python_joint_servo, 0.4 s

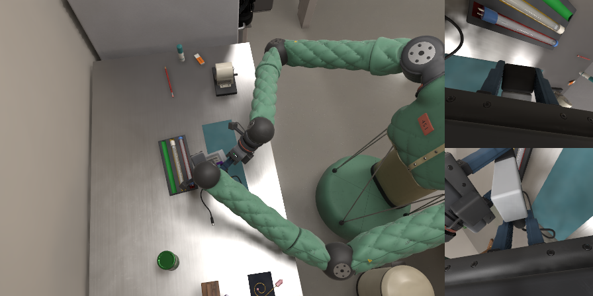R joints 55 44 -51 117 -138 85 -63, 821 -181 988, 64 11 -76, -64 -46 -61, 21. L joints 69 4 -59 69 -104 81 61, 903 -234 951, 1 -52 -85, 10 -85 52, 46. Torso joints 639. Camera 943 201 2122, -11 -37 -92, -94 33 -2
right.servo_j([0.966, 0.760, -0.886, 2.044, -2.415, 1.479, -1.108])
right.gripper.move(0.021)
left.servo_j([1.201, 0.074, -1.035, 1.210, -1.818, 1.408, 1.069])
left.gripper.move(0.046)
torso.move(0.639)

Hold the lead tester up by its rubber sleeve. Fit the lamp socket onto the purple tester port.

right.servo_j([0.963, 0.743, -0.901, 2.042, -2.452, 1.483, -1.090])
right.gripper.move(0.000)
left.servo_j([1.196, 0.080, -1.036, 1.217, -1.818, 1.407, 1.062])
left.gripper.move(0.035)
